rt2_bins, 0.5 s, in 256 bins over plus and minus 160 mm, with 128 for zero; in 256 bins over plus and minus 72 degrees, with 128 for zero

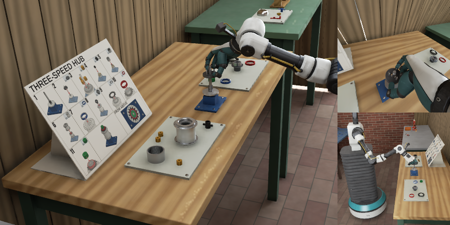R 578 -492 115, 42 24 -88, 47 -88 -2, 29, tips 16 18 107, 16 78 108, 6 45 63, -10 43 55, -22 42 50. Base. Camera 428 1012 735, 18 -88 -45, -98 -17 -6

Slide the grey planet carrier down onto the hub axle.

0 128 128 98 128 128 128 220 128 128 128 128 128 128 128 128 128 128 128 128 128 128 128 128 128 128
